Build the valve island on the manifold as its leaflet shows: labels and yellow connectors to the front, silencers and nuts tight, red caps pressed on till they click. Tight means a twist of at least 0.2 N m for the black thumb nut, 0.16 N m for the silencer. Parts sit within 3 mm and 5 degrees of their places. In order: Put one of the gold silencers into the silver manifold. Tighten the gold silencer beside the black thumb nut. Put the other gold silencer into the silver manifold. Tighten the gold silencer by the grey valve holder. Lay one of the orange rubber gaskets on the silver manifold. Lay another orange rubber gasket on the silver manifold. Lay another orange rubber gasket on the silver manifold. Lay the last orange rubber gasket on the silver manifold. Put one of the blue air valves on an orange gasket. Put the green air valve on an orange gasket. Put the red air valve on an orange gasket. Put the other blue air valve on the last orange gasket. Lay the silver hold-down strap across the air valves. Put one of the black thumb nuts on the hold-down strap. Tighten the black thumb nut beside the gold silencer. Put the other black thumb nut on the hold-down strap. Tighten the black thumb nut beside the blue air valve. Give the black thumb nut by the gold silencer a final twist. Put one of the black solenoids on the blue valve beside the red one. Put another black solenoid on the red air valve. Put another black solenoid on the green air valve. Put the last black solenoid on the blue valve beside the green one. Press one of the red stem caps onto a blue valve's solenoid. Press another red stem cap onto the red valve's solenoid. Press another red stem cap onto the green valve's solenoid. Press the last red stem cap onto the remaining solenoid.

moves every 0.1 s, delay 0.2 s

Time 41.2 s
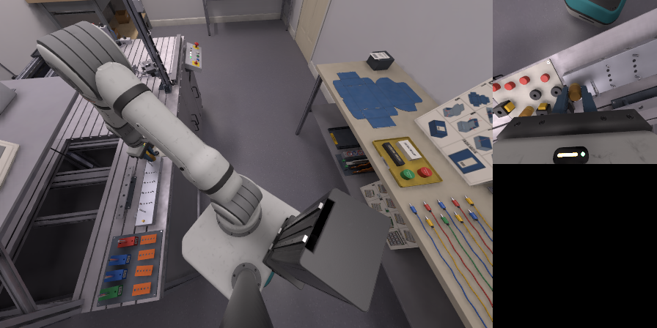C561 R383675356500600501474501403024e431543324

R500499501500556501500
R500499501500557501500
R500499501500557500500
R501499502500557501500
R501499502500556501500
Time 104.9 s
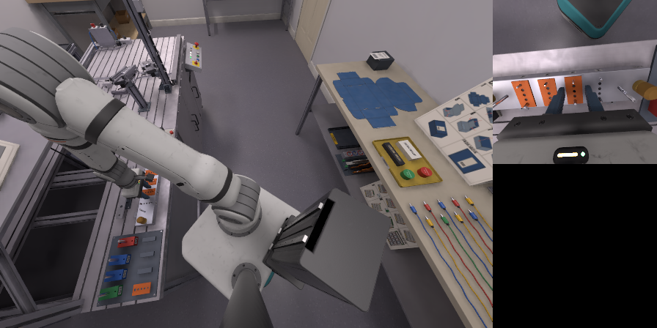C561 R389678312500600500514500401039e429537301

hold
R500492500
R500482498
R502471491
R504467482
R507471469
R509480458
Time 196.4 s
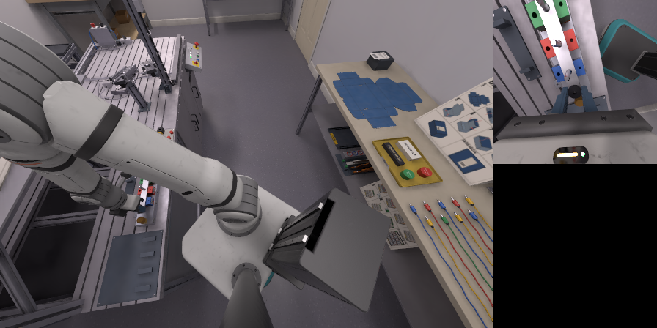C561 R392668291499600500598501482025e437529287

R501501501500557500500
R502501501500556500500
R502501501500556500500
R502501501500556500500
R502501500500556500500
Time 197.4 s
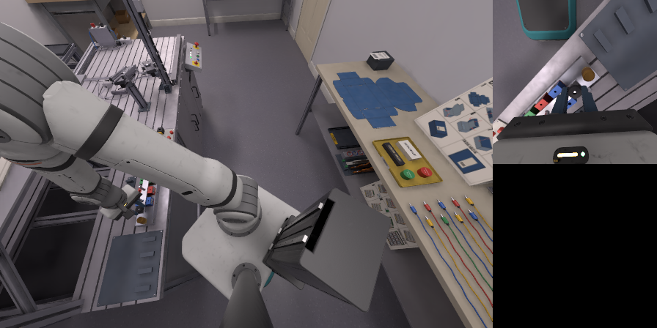C561 R391668291499600501441500419025e437529287

R502501499499557500500
R501501499499556500500
R501500499500556500500
R501500499500556500500
R501500499499556500500
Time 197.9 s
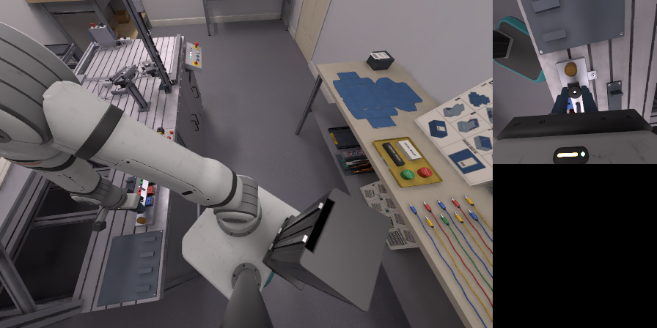C561 R392668291500600501400500507025e437529287

R501500499499556500500
R501500499500556500500
R500500500500553500500
R500500500500542500500
R500500500500528500515
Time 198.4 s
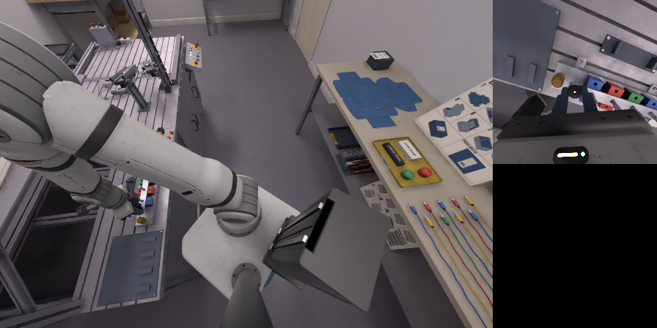C561 R392668291500600500454499589025e437529287

R500500500500515500507
hold
hold
hold
hold
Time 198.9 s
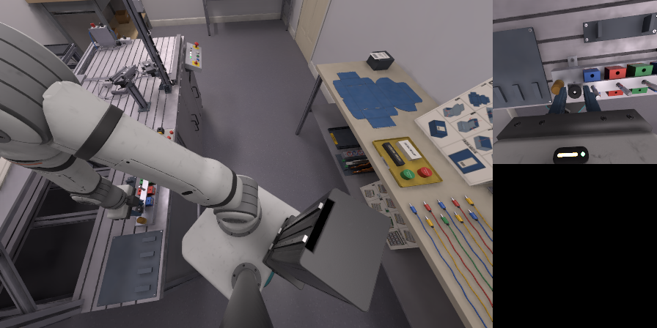C561 R392668291500600500488500599032e437529287

R500500500500477500500
R500500500500454500500
R500500500500444500500
R500500500500443500500
R501500500500443500500
R501500500500443500500
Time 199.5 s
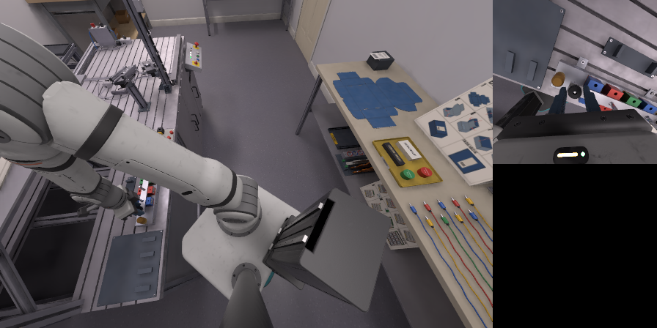C561 R392669291500600500440499580032e437529287

R500500500500444500500
R499500500500444500500
R500500500500443500500
R500499500500443500500
R500499500500444500500
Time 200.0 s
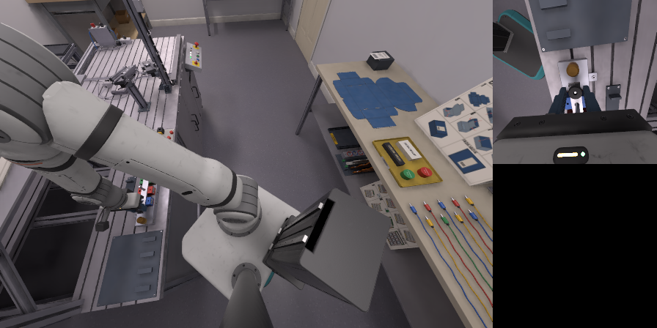C561 R392669291499600500402500479032e437529287

R500500500500444500500
R500500500500443500500
R500500500500443500500
R500500500501443500500
R500500500501444500500
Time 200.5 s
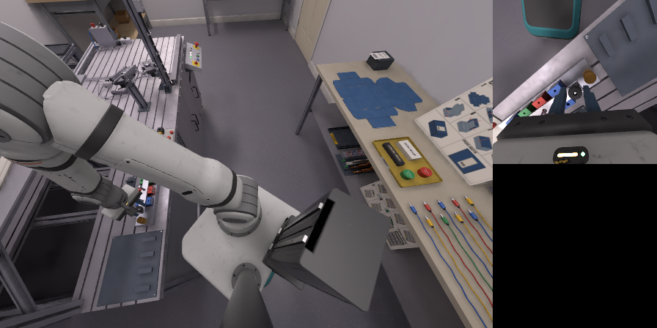C561 R392669291499600500468500405032e437529288

R500500500500444500500
R500500500500443500500
R500500500500443500500
R501499500500443500500
R500499500500444500500
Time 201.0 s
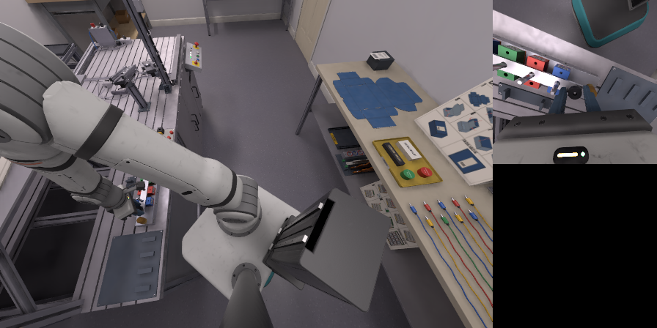C561 R392669291499600500565500424032e437529287

R500500500501444500500
R500500500501443500500
R501500500500443500500
R500500500500444500500
R500500500500444500500
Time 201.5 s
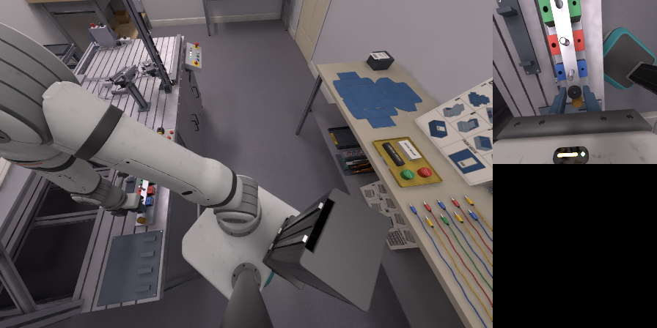C561 R392669291500600501598500518032e437529287

R500500500500443500500
R500499500500446500500
R500499500500459500500
R500499500500475500500
R500500500500488500500
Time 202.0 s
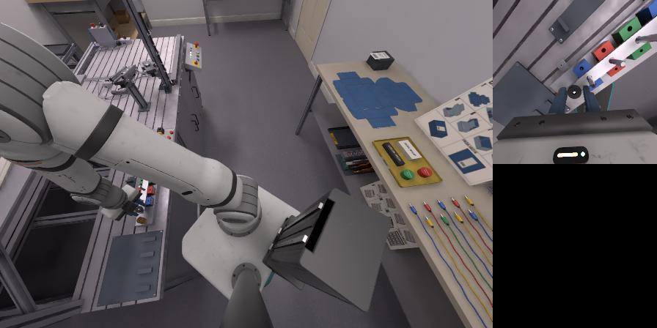C561 R392668291500600500539500592032e437529287

hold
hold
R500499500500500500468
hold
hold
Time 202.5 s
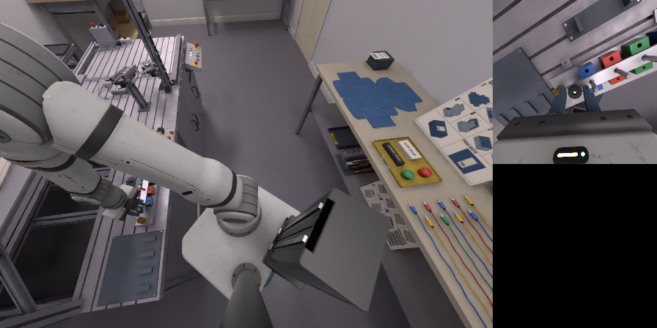C561 R392668291500600500524500597032e437529287

hold
hold
hold
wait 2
R500500500500523500500
R500500500500546500500
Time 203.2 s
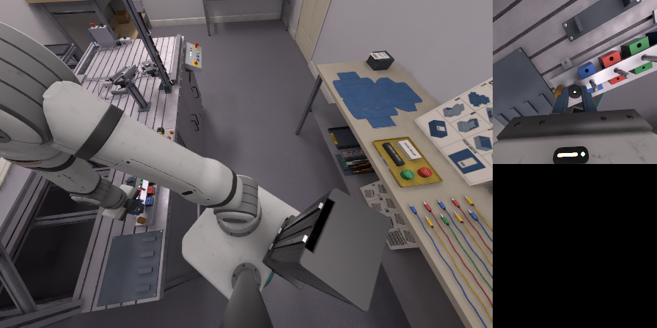C561 R392668291500600501524500597023e437529287

R500500500500556500500
R500500501500556500500
R500500501500556500500
R500500501500556500500
R500500501500556500500
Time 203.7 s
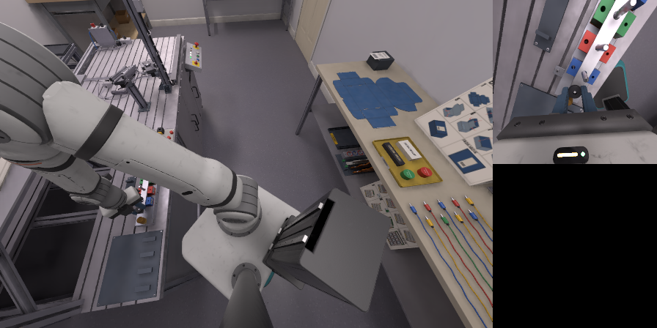C561 R392668291500600501583500556023e437529287

R501500501500556500500
R501500501500556500500
R501500501500556500500
R501500501500557500500
R501500501500557501500
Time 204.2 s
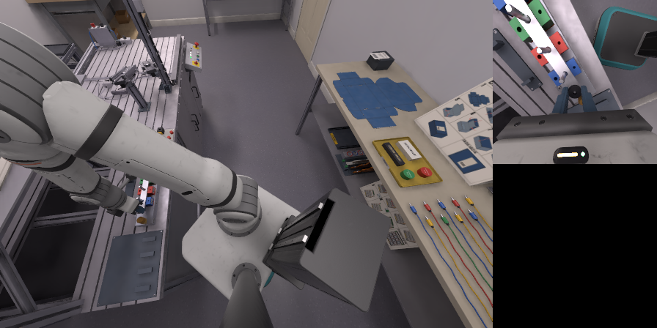C561 R392668291500600500591500459023e437529287

R501500501500556500500
R501500501500556500500
R501500501500556500500
R501500500500556500500
R501500500500556500500
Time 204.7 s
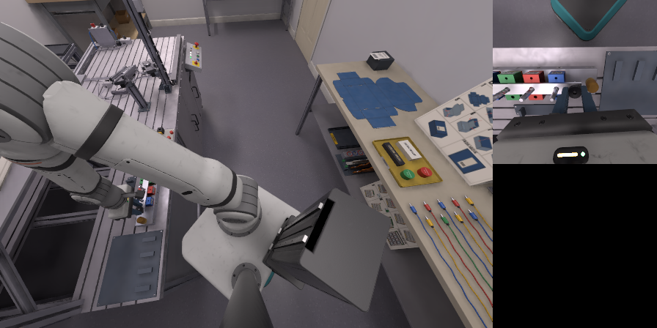C561 R391668291500600500512500401023e437529288

R501500500500556500500
R501500500500556500500
R501500500500557500500
R501500500500557500500
R501500500500556500500
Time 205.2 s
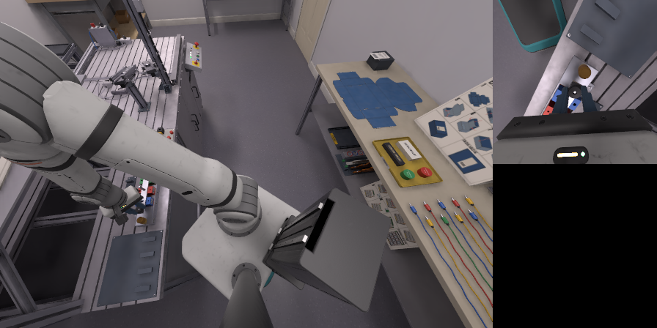C561 R392668291499600500422500438023e437529287

R501500500499556500500
R501500500499556500500
R501500500499556500500
R500500500500556500500
R500499500500557500500
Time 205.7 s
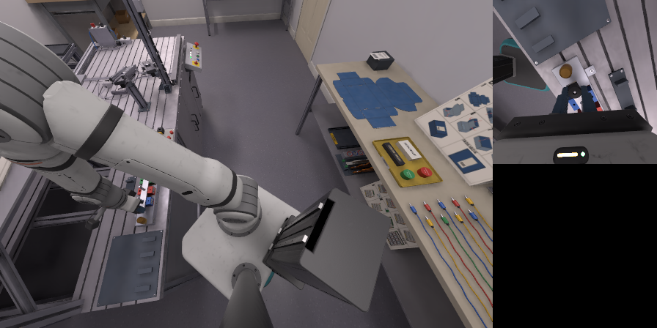C561 R392668291499600500406499535023e437529287

R500499500500554500500
R500499500500542500500
R500499500499528500515
R500499500499515500508
hold
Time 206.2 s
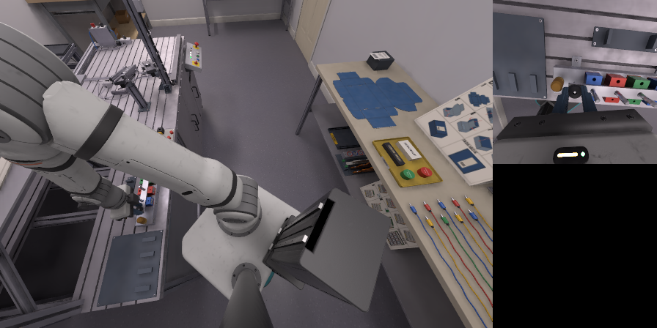C561 R392668291500600501474499596023e437529287

hold
hold
hold
hold
hold
R500500500501477500500
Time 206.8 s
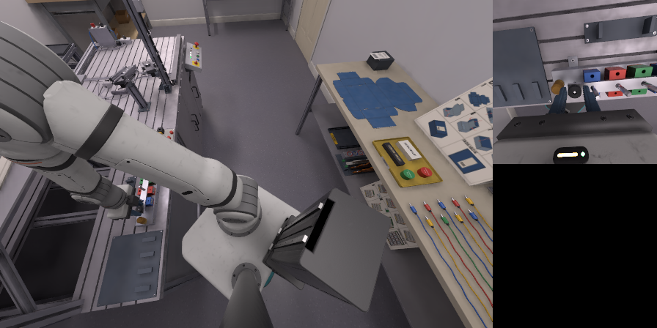C561 R392668291500600500487500599031e437529288

R500500500501454500500
R500500500500444500500
R500500500500444500500
R500500500500444500500
R501500500500444500500
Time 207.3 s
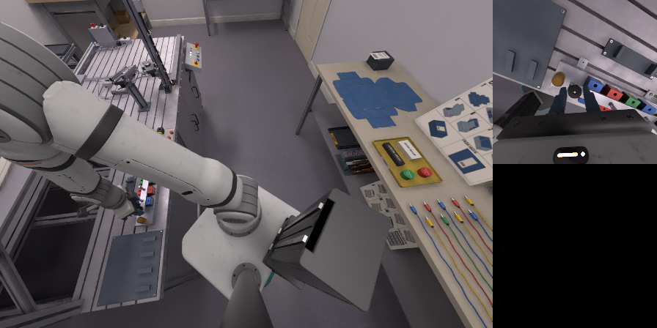C561 R392668291500600500431499572031e437529287

R501500500500444500500
R500500500500444500500
R500500500500444500500
R500500500500444500500
R500499500500443500500
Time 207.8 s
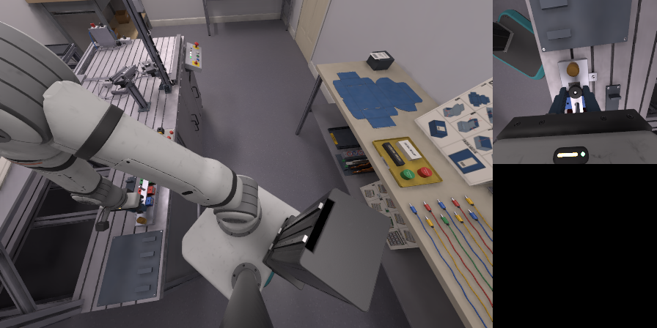C561 R392668291499600500401499489031e437529287

R500499500500443500500
R500500500501444500500
R500500500501444500500
R500500500500444500500
R500500500500444500500
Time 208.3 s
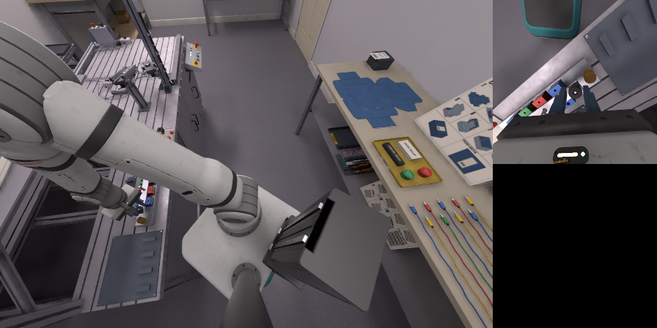C561 R392668291499600500459500409031e437529287

R500500500500444500500
R500500500500443500500
R500499500500443500500
R500500500501444500500
R500500500501444500500
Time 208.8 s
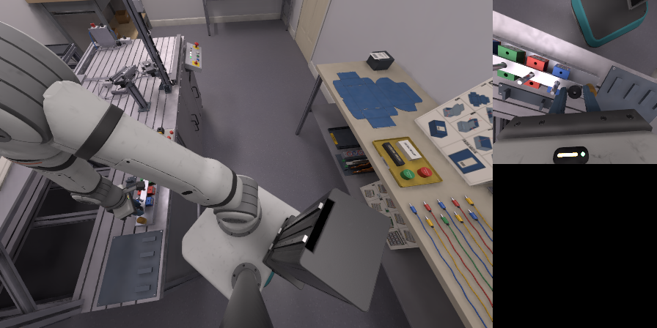C561 R392668291500600500565500424031e437529288

R500500500500444500500
R500499500500444500500
R500499500500444500500
R501500500500444500500
R500500500500444500500
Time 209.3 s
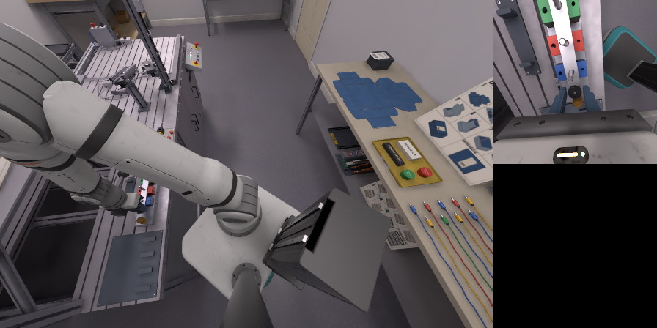C561 R392668291500600500599500516031e437529287

R500500500500444500500
R500500500500446500500
R501501500500459500500
R500501500500475500500
R500500500500488500500
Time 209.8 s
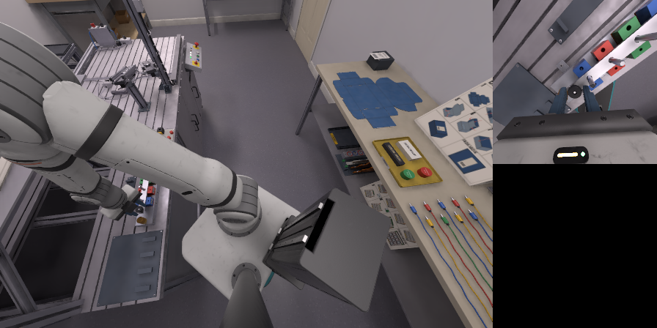C561 R392668291500600500548500588031e437529287

hold
hold
R500500500500500500469
hold
hold
hold
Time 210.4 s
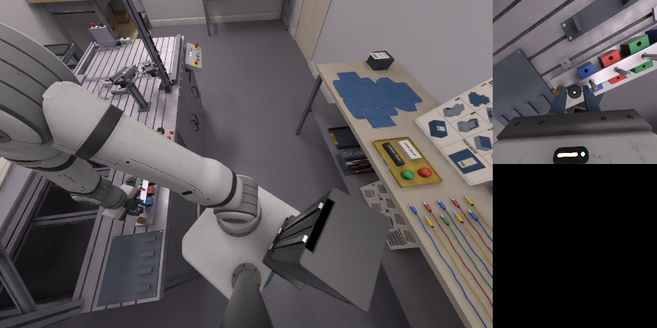C561 R392669291500600500526500597031e437529287

hold
hold
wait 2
R500500501500523500500
R500500501500546500500
R500500501500556500500
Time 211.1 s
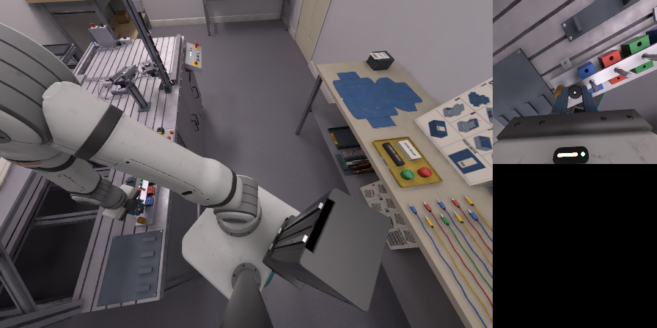C561 R392669291500600500528500596025e437529287

R500500501500556500500
R501500501500557500500
R501500501500557500500
R501500501500557500500
R501500501500556500500
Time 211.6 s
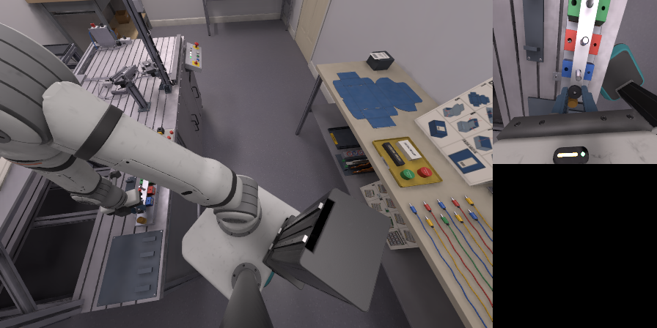C561 R392669291500600500596500527025e437529288

R501500501500556500500
R501500501500557500500
R501500501500557500500
R501500501500557500500
R501500501500556500500
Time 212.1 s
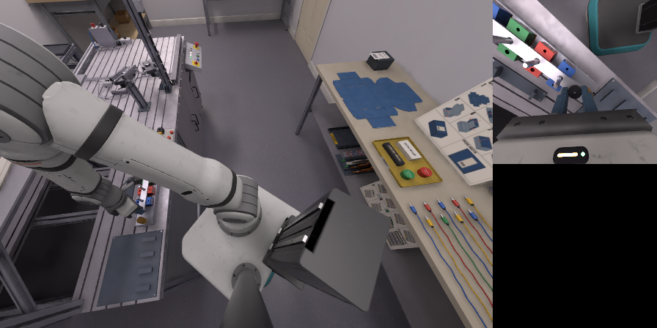C561 R392669291500600500580500440025e437529288

R501499501500556500500
R501499501500557500500
R501499500500557500500
R501499500500557500500
R501499500500556500500
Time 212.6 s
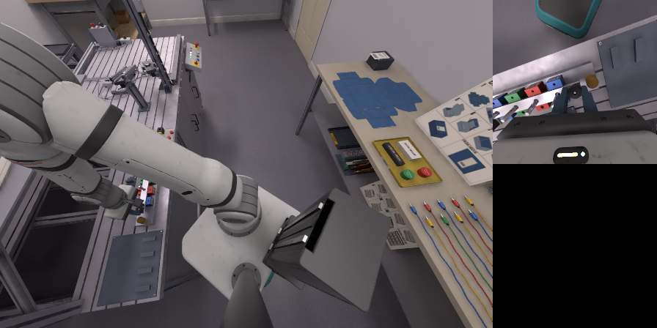C561 R392669291500600500480500402025e437529288

R501499500500556500500
R501499500500557500500
R501499500500557500500
R501499500500556500500
R501499500500556500500
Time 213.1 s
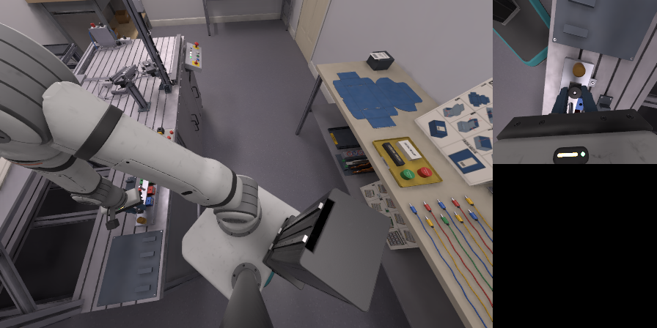C561 R392669291499600500406500466025e437529287

R501499500500557500500
R501499500500557500500
R501499500500556500500
R501499500500556500500
R501499500500554500500
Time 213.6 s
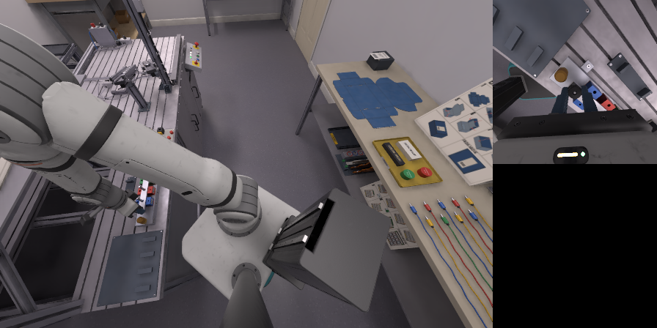C561 R392669291500600501422499563025e437529287

R500499500500542500500
R500499500500528500515
R500499500500514500507
R500499500500505500500
hold
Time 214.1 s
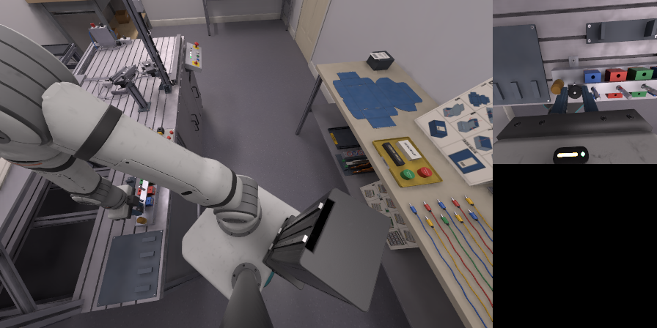C561 R392669291500600501483499599026e437529287

hold
hold
R501500500500477500500
R501500500500454500500
R500500500500444500500
R500500500500443500500
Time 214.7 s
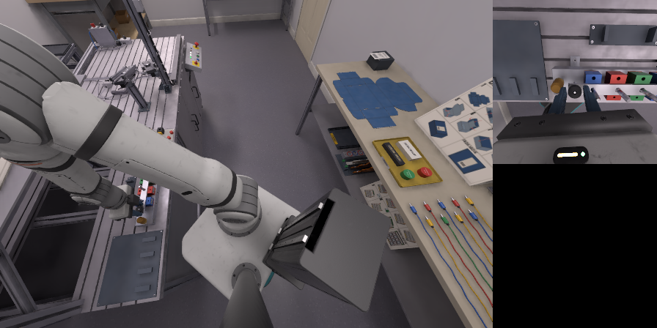C561 R392669291500600501466499594032e437529287

R500500500500443500500
R500499500500443500500
R500499500500443500500
R500500500500444500500
R500500500500444500500
